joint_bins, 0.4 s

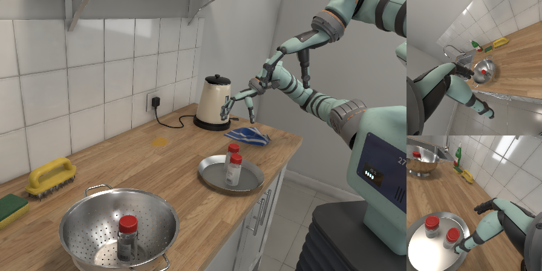R joints -27 74 57 131 114 -90 72, 333 -408 197, 9 33 -94, 97 -25 0, 81, tips 13 -10 103, 18 88 105, 3 90 105. L joints 145 39 -83 86 141 -110 114, 403 -50 428, 0 0 -100, -100 0 0, 81, tips 13 10 103, 18 -89 104, 3 -89 105. Torso joints 267. Camera 750 523 583, -28 -86 -42, -96 25 13

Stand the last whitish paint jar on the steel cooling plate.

done
